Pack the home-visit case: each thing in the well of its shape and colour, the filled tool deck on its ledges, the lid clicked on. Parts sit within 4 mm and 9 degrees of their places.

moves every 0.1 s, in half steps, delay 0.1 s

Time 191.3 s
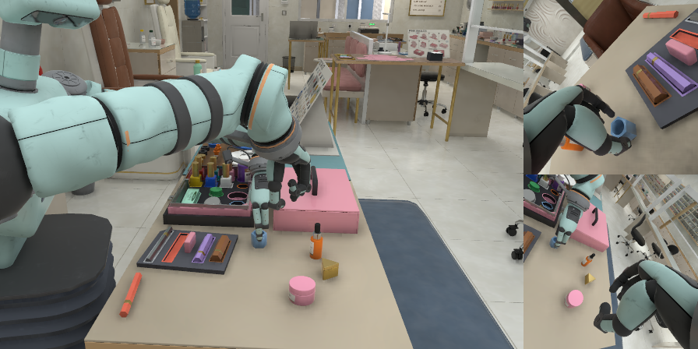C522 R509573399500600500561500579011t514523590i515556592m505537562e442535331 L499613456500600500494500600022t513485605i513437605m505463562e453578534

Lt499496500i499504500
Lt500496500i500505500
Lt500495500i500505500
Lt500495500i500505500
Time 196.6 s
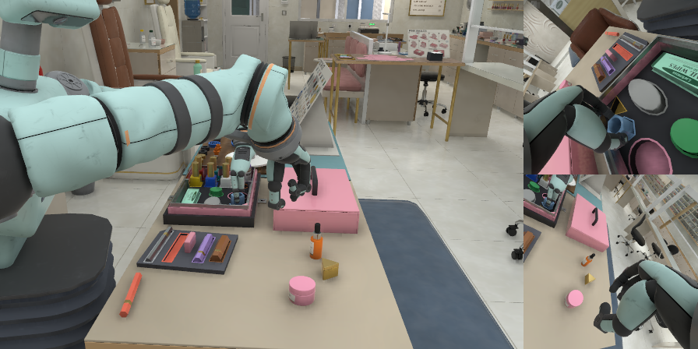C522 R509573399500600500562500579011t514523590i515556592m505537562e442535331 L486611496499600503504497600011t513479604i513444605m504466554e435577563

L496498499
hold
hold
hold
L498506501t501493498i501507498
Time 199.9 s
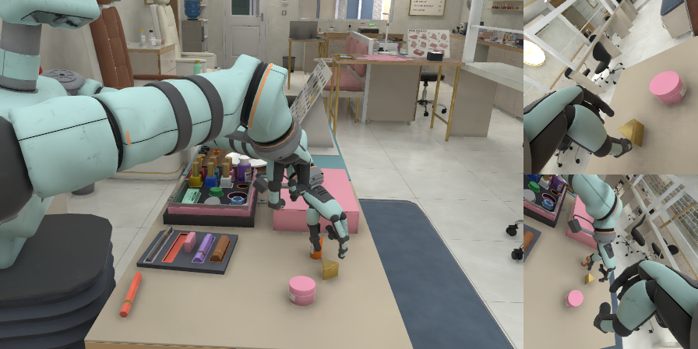C522 R509573399500600500561500579011t514523590i515556592m505537562e442535331 L530609430512599488433517572027t513488604i513434605m505463563e459571505

hold
hold
L497496503
hold
L497496503
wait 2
L497504503
L495514506
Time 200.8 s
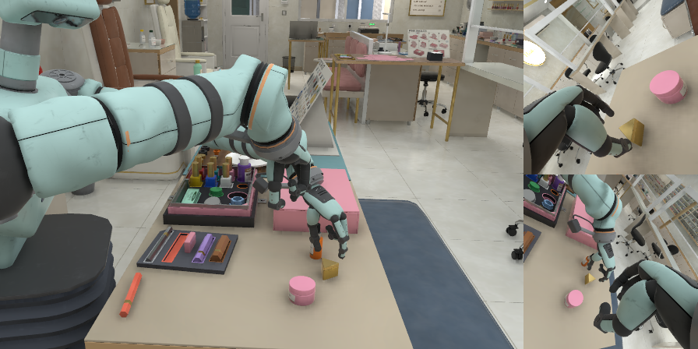C522 R509573399500600500562500579011t514523590i515556592m505537562e442535331 L530609430512599488433517572027t513488604i513434605m505463563e458572505

L495520504
L497522503
L496518501
L496512501
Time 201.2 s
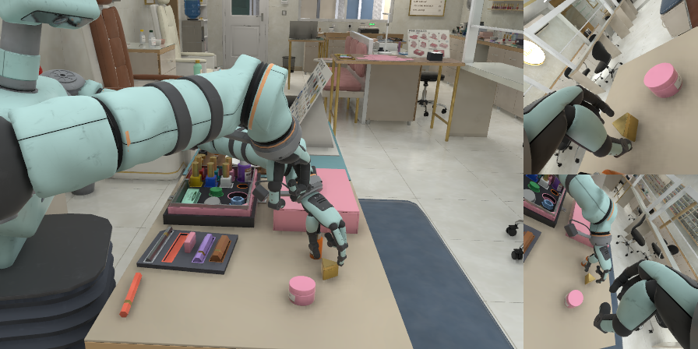C522 R509573399500600500562500579011t514523590i515556592m505537562e442535331 L530613431512599488433517572027t513488604i513434605m505463563e458574505

L496504501
hold
hold
Lt500495500i500505500
hold
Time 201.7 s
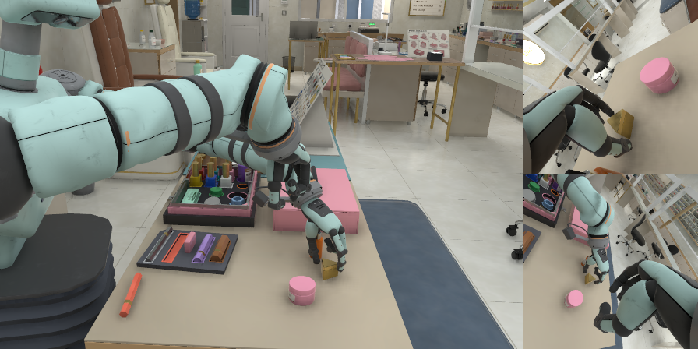C522 R509573399500600500562500579011t514523590i515556592m505537562e442535331 L530615430512599488433517572026t513488604i513434605m505463563e458575505

Lt500495500
Lt500496500i500504500
Lt500496500i500504500
Lt500496500i500504500
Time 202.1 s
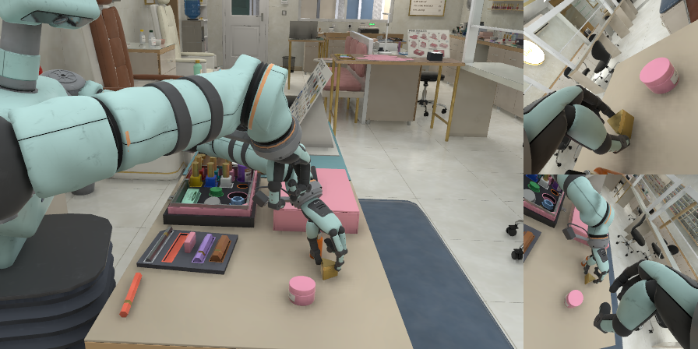C522 R509573399500600500562500579011t514523590i515556592m505537562e442535331 L530615430512599488433517572018t513482605i513440605m505463563e458575505

Lt500499500i500501500
Lt500496499i500504499m500500499
Lt500491498i501509498m500500497
Lt500489498i501510498
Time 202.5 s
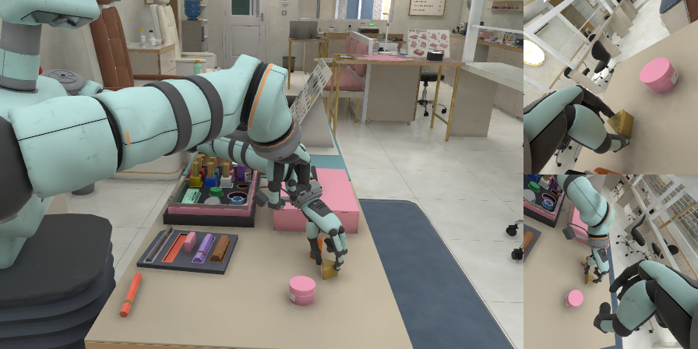C522 R509573399500600500561500579011t514523590i515556592m505537562e442535331 L530615430512599488433517572016t513481605i513441605m505463562e458575505

Lm500500497
Lt501489498i501511498m500500497
hold
Lm500500497
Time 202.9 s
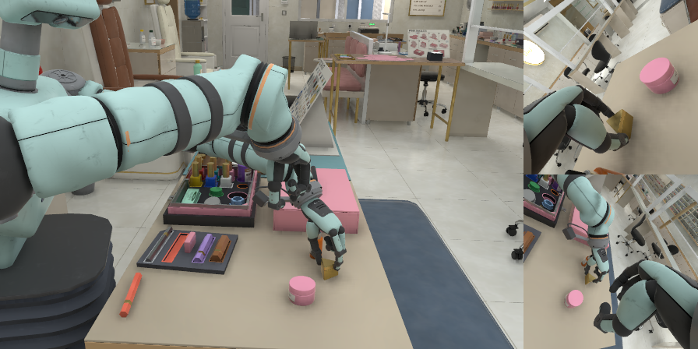C522 R509573399500600500562500579011t514523590i515556592m505537562e442535331 L530615430512599488433517572015t513480604i513442605m505463558e458575505

hold
Lm499502498
hold
Lm499502499
Lm500501498
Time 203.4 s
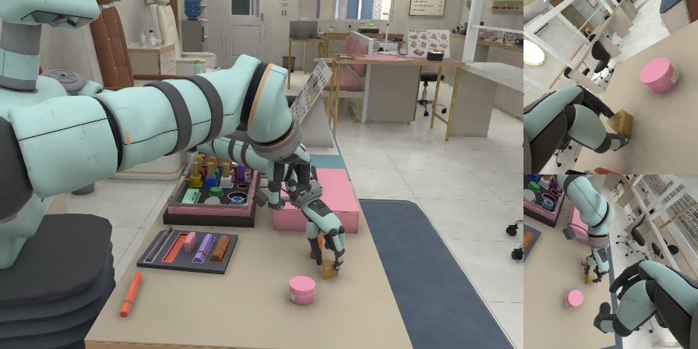C522 R509573399500600500562500579011t514523590i515556592m505537562e442535331 L530615430512599488433517572014t513480605i513442605m504465555e458575505

hold
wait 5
L497480503
L495462504
L489448512
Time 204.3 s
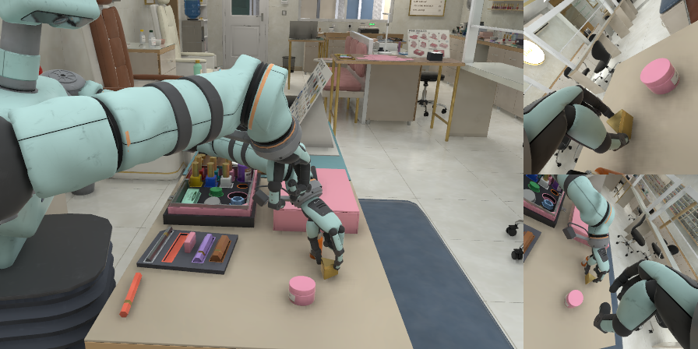C522 R509574399500600500561500579011t514523590i515556592m505537562e442535331 L530614430512599488433517572014t513480605i513442605m505466553e458575505

L479438523498500501500
L465432539498502499500
L454434557498504499500
L445442568496504499500
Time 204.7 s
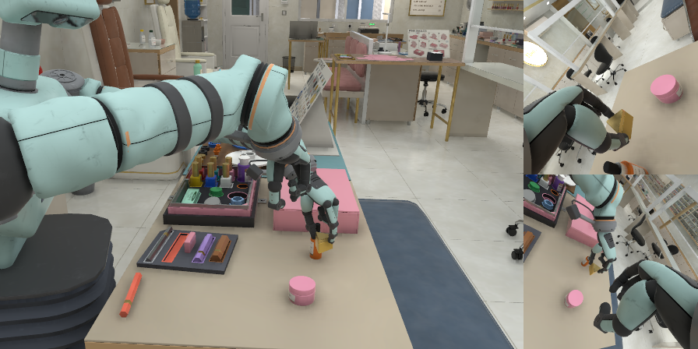C522 R509574399500600500561500579011t514523590i515556592m505537562e442535331 L526602435513598487433518572014t513480605i513442605m505466553e459570514

L438452574496506499500
L437462576e473490593
L435470577498506501500e466490591
L433476579496506501500
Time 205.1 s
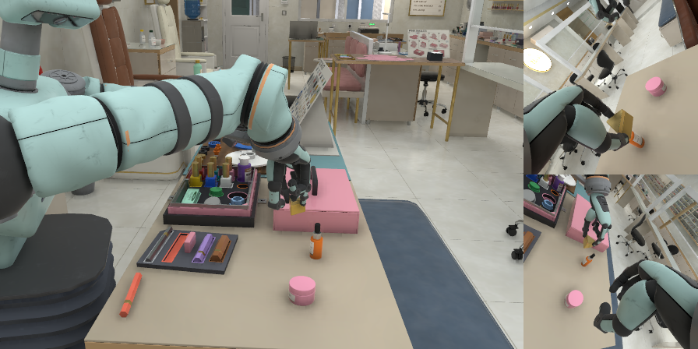C522 R509573400500600500561500579011t514523590i515556592m505537562e442535331 L514591450514598484436521574014t513480605i513442605m505466553e454568536

L434482581496506501500
L434488581496506501500
L434494581496506501500
L431506580496506499500
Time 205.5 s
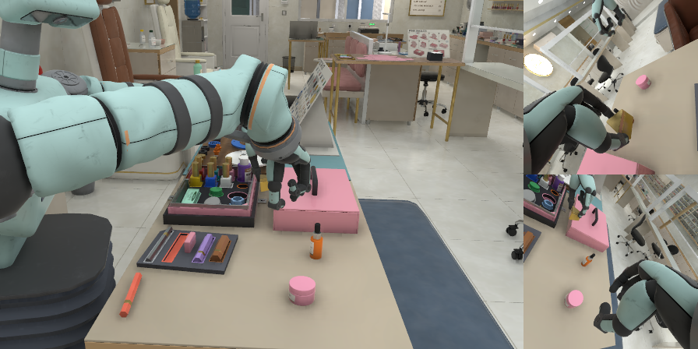C522 R509573399500600500561500579011t514523590i515556592m505537562e442535330 L500587468515597480439525575014t513480605i512442605m505466553e443568556

L435520577
L446542565498504501500
L460562549498504501500
L477568528
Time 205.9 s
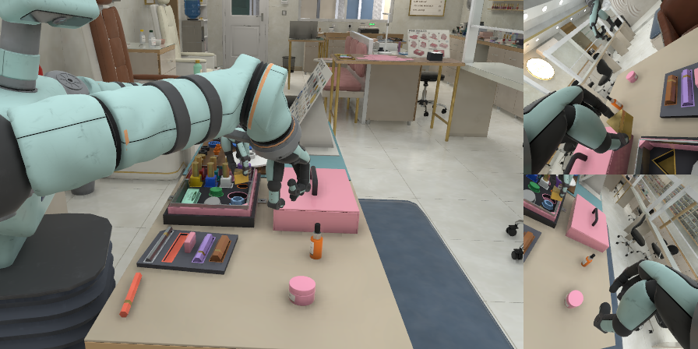C522 R509573400500600500561500579011t514523590i515556592m505537562e442535330 L487592484515596477442527577014t513480605i512442605m505466553e426571571

L490562509
L498546501
L498530501
L496514501
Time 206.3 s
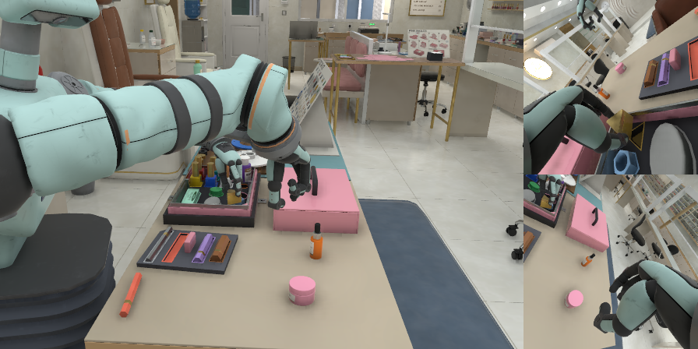C522 R509573400500600500562500579011t514523590i515556592m505537562e442535331 L484606487515596477442528577014t513480605i512442605m505466553e420578573

hold
L498498501
hold
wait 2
L498498499
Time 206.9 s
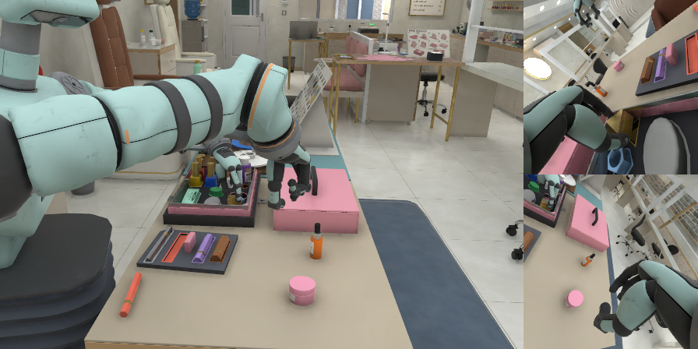C522 R509573400500600500562500579011t514523590i515556592m505537562e442535331 L484608487515596477442527577014t513480605i512442605m505466553e420579573

L499498498
hold
hold
hold
L498500501499502502500
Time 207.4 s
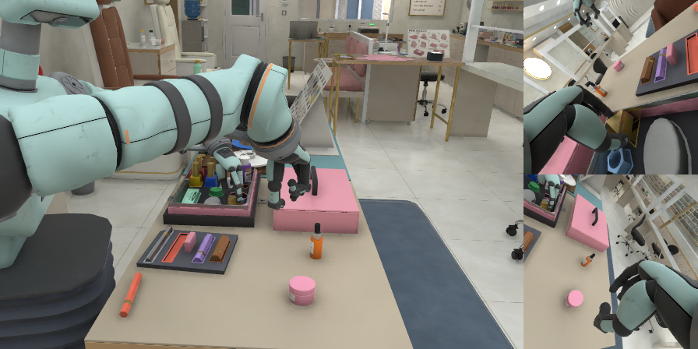C522 R509573400500600500562500579011t514523590i515556592m505537562e442535331 L484608487515596477442527577014t513480605i512442605m505466553e420580573

L498504501497502505500
L498504501499502504500
L498504501
L498504501
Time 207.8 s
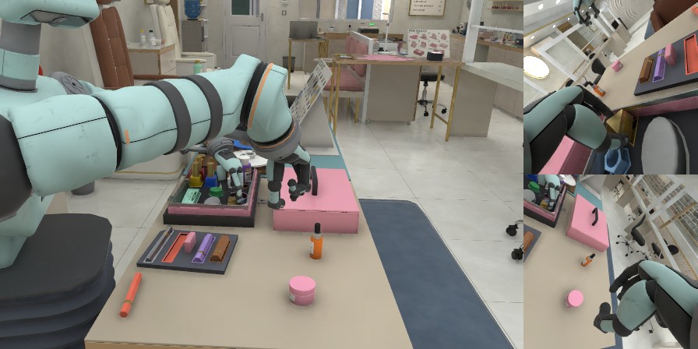C522 R509573400500600500562500579011t514523590i515556592m505537562e442535331 L484610487512596476442526577014t513480605i512442605m505466553e420580572

L496504501
L497500503
L495498506
hold
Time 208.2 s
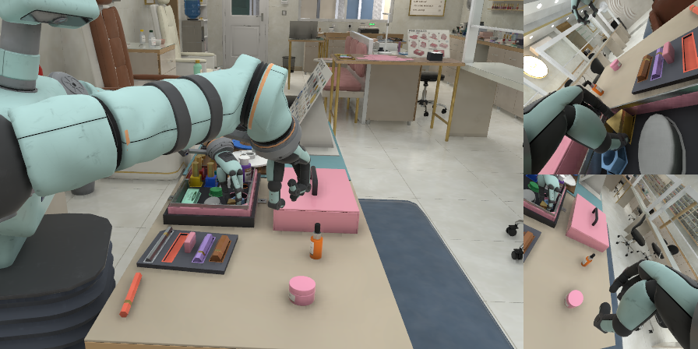C522 R509573400500600500561500579011t514523590i515556592m505537562e442535331 L484611487512596476443526578014t513480605i512442605m505466553e420580572

L498500501
hold
L498500499502500501500
L499500496507500504500
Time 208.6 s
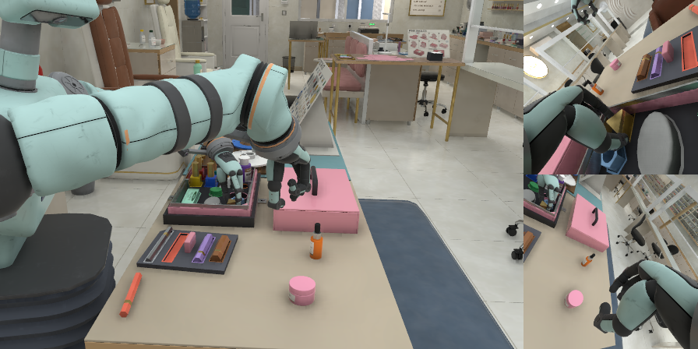C522 R509573400500600500562500579011t514523590i515556592m505537562e442535331 L484611488512596476443526578014t513480605i512442605m505466553e419581573

L501500496509500504500
L499498498507500502500
hold
hold
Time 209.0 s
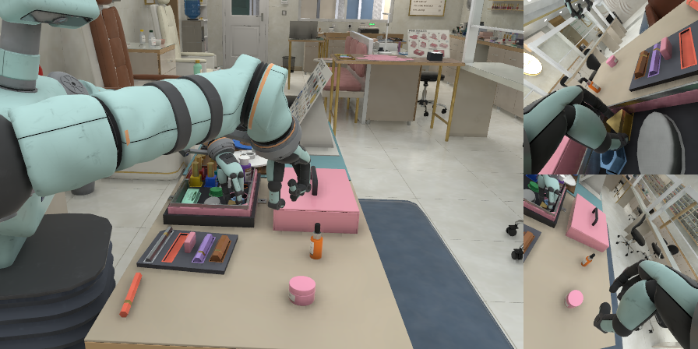C522 R509573399500600500562500579011t514523590i515556592m505537562e442535331 L484612487509598481442521579014t513480605i512442605m505466553e422579571

hold
L498502501t500495499i500505499
L498506501t500499500i500501500
Lt500501500i500499500
L497500503t500502500i500499500
